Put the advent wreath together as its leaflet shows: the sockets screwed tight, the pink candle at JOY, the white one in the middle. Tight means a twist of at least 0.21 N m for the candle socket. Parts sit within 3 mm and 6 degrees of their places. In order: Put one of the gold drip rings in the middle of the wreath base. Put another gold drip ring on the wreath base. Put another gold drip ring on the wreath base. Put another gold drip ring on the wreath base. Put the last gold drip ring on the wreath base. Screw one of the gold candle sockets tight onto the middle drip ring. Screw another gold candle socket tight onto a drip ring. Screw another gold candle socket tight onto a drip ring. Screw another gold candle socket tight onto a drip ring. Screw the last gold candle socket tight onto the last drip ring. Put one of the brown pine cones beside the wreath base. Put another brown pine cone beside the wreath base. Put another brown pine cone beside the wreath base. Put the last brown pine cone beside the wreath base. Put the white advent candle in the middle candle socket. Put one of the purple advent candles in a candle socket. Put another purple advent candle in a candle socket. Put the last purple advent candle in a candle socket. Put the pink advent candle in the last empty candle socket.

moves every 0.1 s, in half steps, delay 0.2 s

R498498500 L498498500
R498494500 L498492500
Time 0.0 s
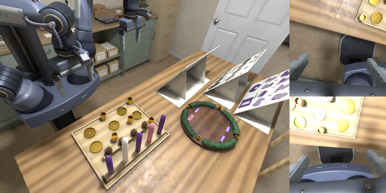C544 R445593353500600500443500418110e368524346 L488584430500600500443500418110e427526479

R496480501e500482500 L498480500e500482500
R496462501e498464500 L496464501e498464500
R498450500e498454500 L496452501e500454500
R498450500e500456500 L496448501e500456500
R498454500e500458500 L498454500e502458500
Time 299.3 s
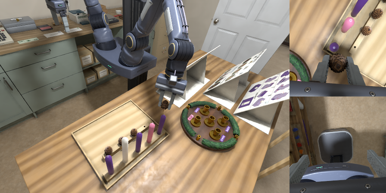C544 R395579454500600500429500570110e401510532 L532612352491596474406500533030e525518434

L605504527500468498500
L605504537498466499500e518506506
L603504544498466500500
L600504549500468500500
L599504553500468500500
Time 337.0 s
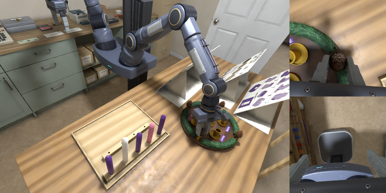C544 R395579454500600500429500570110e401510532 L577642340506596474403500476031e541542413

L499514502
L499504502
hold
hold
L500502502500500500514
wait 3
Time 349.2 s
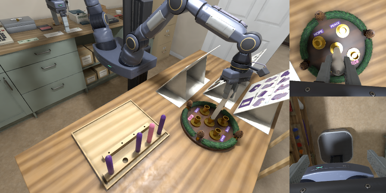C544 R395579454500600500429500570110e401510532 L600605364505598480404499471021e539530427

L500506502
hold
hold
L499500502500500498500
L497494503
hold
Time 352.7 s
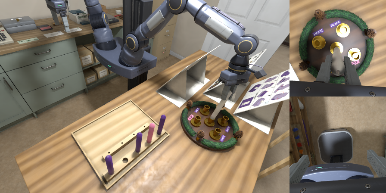C544 R395579454500600500429500570110e401510532 L599608365506598480404500471021e539529427

L499502502
hold
hold
L500502502498500500519
hold
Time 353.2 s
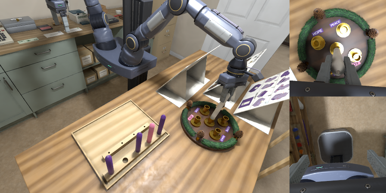C544 R395579454500600500429500570110e401510532 L600611365506598480404500471021e540530426

hold
hold
hold
hold
hold
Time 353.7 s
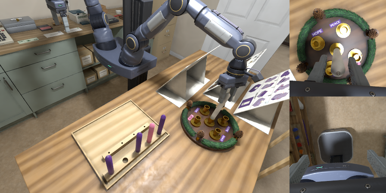C544 R395579454500600500429500570110e401510532 L600611365506598480404500471040e540530426

hold
hold
hold
L499488502
L499476502
L499464502
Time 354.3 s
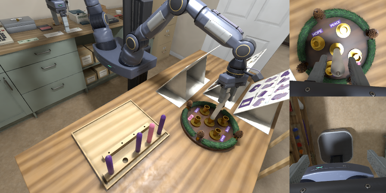C544 R395579454500600500429500570110e401510532 L600611365506598479404500471040e540530426

L499456502e500494510
L498432500500502500500
L493412497
L472416478500502500500
L451438456500502500500
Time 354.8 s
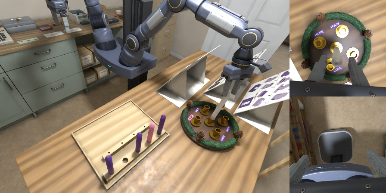C544 R395579454500600500429500570110e401510532 L599598364506598479404500472040e539528428

L435476439500504500500
L423508436
L416528446
L408532458500502500500
L404532475
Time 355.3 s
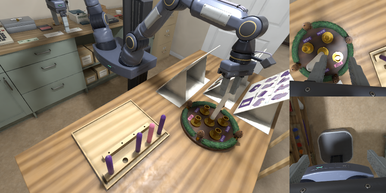C544 R395579454500600500429500570110e401510532 L586590352506598479404500474040e534527426

L401532488500502500500
L401530498498502500500
L398530503
L397532506500502502500
L396532504500504502500
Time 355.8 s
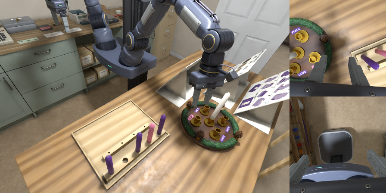C544 R395579454500600500429500570110e401510532 L558600345506598479403500475040e526522427

L400532505
L409530505500502500500
L433536505
L464538504
L486526503
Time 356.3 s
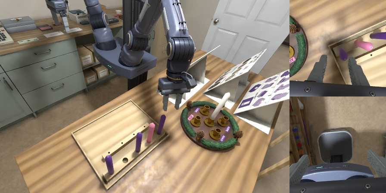C544 R395579454500600500429500570110e401510532 L532609345505598479403500477040e521519429

hold
hold
hold
hold
L500522502
L500546502
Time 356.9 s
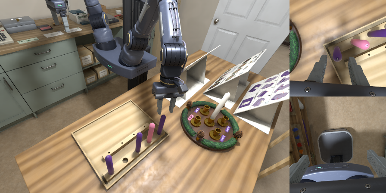C544 R395579454500600500429500570110e401510532 L529613345505598479403500477040e521520427

L500556502
L500552502e513518478
L499548504
L501540504
L500522502
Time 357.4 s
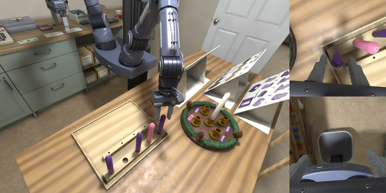C544 R395579454500600500429500570110e401510532 L529626345505598480403500477040e522523422

hold
hold
hold
hold
L499498502500500500460
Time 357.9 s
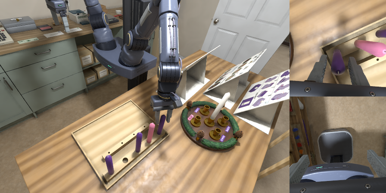C544 R395579454500600500429500570110e401510532 L529630345505598479403500477040e523525420

hold
L501498504
hold
hold
hold
hold
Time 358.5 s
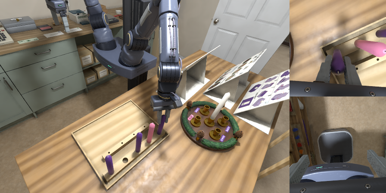C544 R395579454500600500429500570110e401510532 L529630345505598480403500477022e523525420

hold
L499484502
L499468502
L501456504
L501456504
L500470502
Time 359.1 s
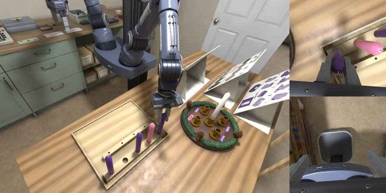C544 R395579454500600500429500570110e401510532 L529626345505598480403500477021e523524421

hold
hold
hold
L512464506
L528432506
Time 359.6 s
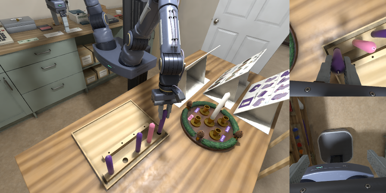C544 R395579454500600500429500570110e401510532 L529622345505598480403500477021e522522424

L561436504
L591460502
L605480500
L609486501500498500500
L610486503
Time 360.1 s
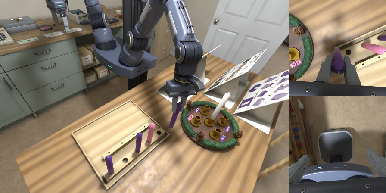C544 R395579454500600500429500570110e401510532 L544610345504598480403500477021e523521427

L610486505
L610486505
L612486505500498498500
L607486510
L605486519
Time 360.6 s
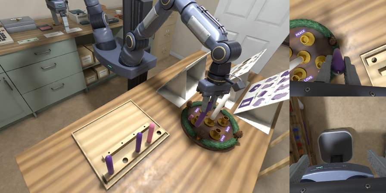C544 R395579454500600500429500570110e401510532 L571607346504598480403499477021e531527423

L606484533
L603486544e551534507
L597486555500498500500
L588490562
L582508563
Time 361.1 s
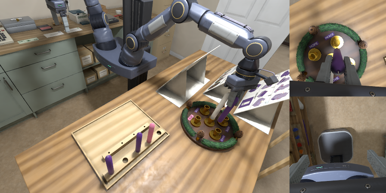C544 R395579454500600500429500570110e401510532 L601604353505598480403500476021e543537421

L571528557500498498500
L544544537
L518546516
L503532505
hold
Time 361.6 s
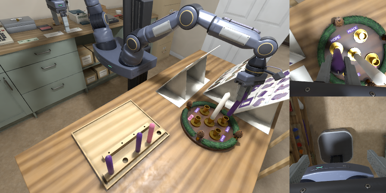C544 R395579454500600500429500570110e401510532 L618610366505598480403500474021e553543425

hold
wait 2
L498506500
L496514501
L496518501
L499514502
